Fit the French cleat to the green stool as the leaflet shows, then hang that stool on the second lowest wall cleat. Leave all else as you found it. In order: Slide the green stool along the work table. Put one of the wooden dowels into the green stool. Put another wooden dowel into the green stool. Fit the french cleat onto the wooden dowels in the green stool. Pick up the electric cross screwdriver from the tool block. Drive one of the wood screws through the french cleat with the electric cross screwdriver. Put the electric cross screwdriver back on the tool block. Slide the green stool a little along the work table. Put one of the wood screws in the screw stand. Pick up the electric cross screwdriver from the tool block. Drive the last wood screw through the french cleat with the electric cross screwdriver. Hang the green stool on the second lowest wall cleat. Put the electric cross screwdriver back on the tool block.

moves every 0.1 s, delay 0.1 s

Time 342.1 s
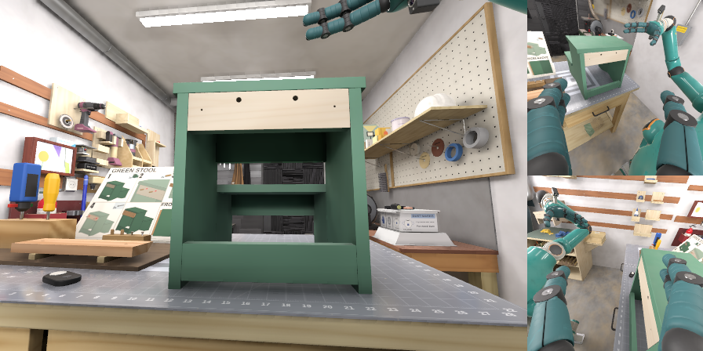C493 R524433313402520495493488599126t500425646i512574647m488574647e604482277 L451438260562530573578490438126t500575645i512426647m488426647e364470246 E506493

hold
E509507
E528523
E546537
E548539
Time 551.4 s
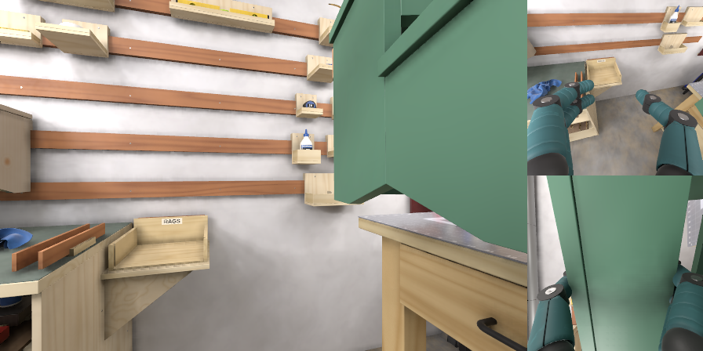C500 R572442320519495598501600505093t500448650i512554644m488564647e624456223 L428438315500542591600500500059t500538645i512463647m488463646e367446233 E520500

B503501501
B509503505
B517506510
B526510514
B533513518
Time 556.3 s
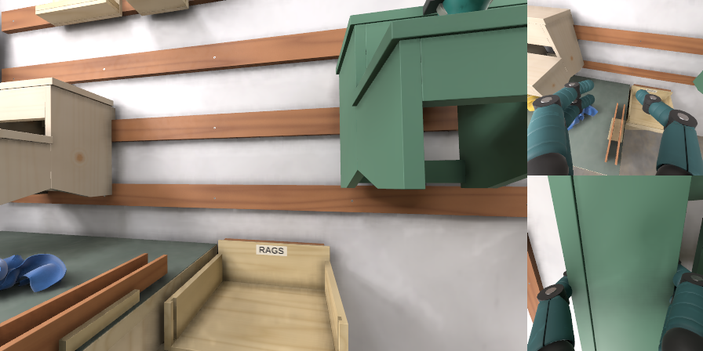C500 R583437355535497594502600502093t500448650i512554644m488564647e610457246 L428438315500542591600500500059t500538645i512463647m488463646e367446233 E520500

R497487498e498495500
Re499495499
hold
hold
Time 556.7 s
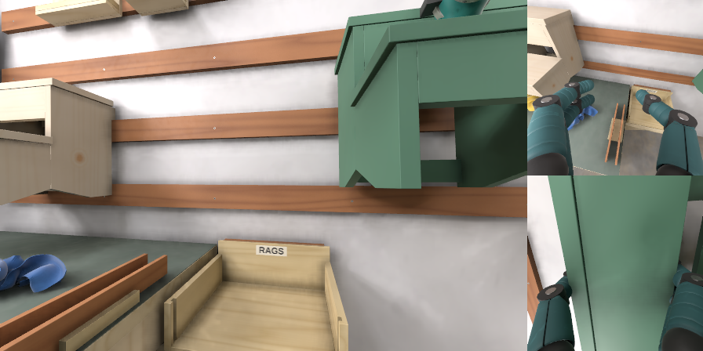C500 R583437356535497594502600502093t500448650i512554644m488564647e610457246 L428438315500542591600500500059t500538645i512463647m488463646e367446233 E520500

hold
R498486496
R498486498
R498486501
R498486502
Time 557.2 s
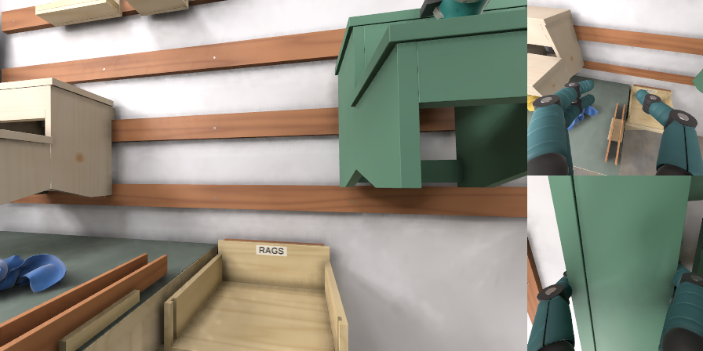C500 R583437357535497594502600502093t500448650i512554644m488564647e610457247 L428438315500542591600500500059t500538645i512463647m488463646e367446233 E520500

R498486502
R498486501
R498486501
R499486501
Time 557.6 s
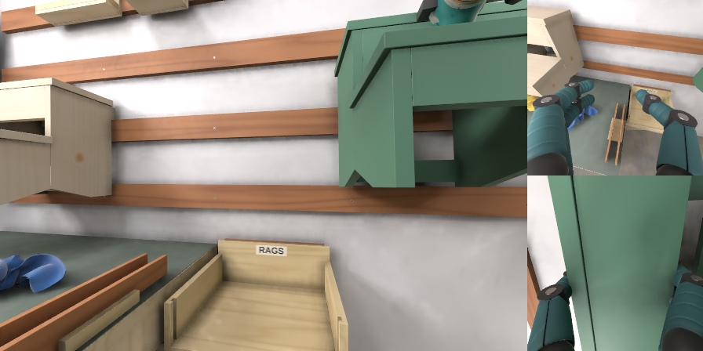C500 R583437359535497594502600502093t500448650i512554644m488564647e608457248 L428438315500542591600500500059t500538645i512463647m488463646e367446233 E520500

R499486501
R498486501
R498486502
R498494497500500500500
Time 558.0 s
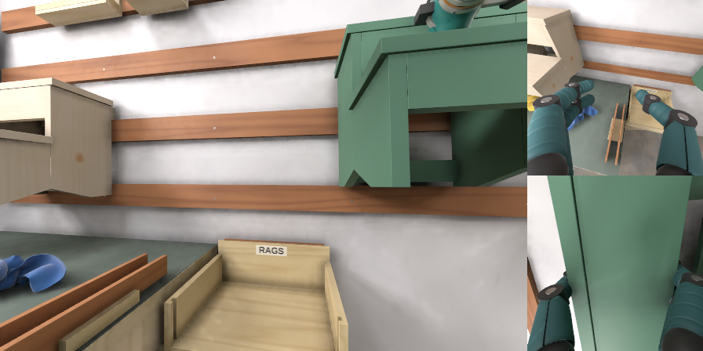C500 R584437361535497594502600502093t500449650i512554644m488564647e608458249 L428438315500542591600500500059t500538645i512463647m488463646e367446233 E520500

hold
hold
R498485498
hold
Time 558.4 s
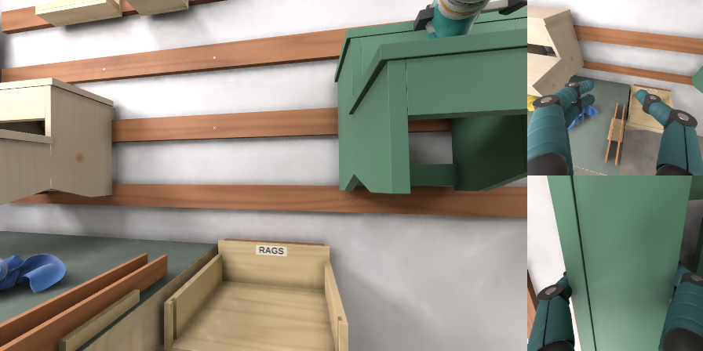C500 R584439361535498594502600502093t500449650i512554644m488564647e608458249 L428439315500542591600500500059t500538645i512463647m488463646e367446233 E520500

hold
R498490498
R498495498
R498500498e502501498
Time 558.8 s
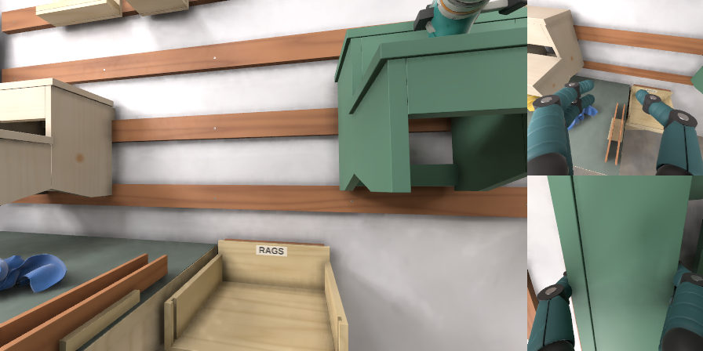C500 R584440361535498594502600502093t500448650i512554644m488564647e608459249 L428438315500542591600500500059t500538645i512463647m488463646e367446233 E520500

R498502498e502498497
R498500498e501491496
R498498498e500484494
R498497497e499482494
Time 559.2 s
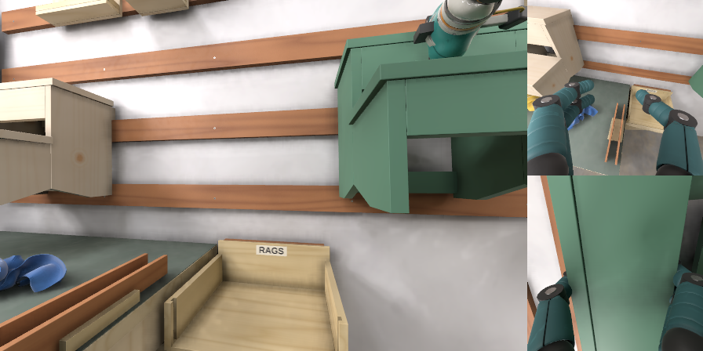C500 R584445361535497594502600503093t500448650i512554644m488564647e609458248 L428438315500542591600500500059t500538645i512463647m488463646e367446233 E520500

R498497497e498483495
R498498497498500500500e498485496
R499497497e498484495
R499495497e498487496
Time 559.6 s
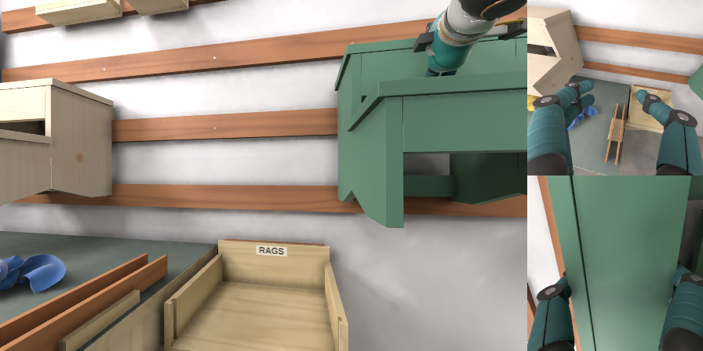C500 R584448361535495594502600505093t500447650i512553645m488563647e609454247 L428439315500542591600500500059t500538645i512463647m488463646e367446233 E520500

Re499491497
hold
R498490496496500499500
Re498491498
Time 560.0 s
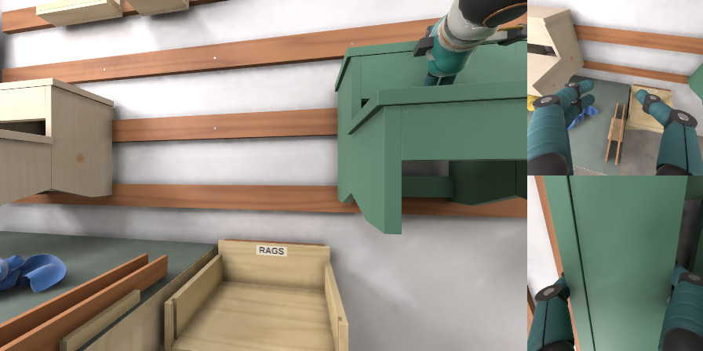C500 R584449361535495594501600505093t500446649i512551645m488561648e609454247 L428439315500542591600500500059t500538645i512463647m488463646e367446233 E520500

hold
R499490496
R499491497
R499493498495500500500e498491498
R499494498494500500500e498491498
R499495499493500500500e498491498
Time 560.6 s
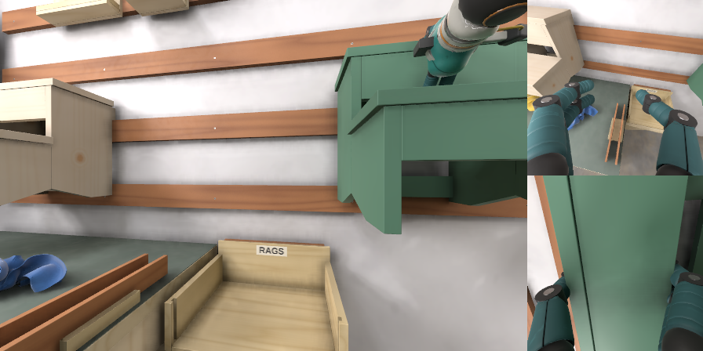C500 R584449362535495594502600505094t500446649i512552645m488561648e609453247 L428439315500542591600500500059t500538645i512463647m488463646e367446233 E520500

R499496499e497491499
R500502500t500522502i500479501m500481504e497491499
Rt500508501i500493501m500494502
Rt500500501i500501500m500501500
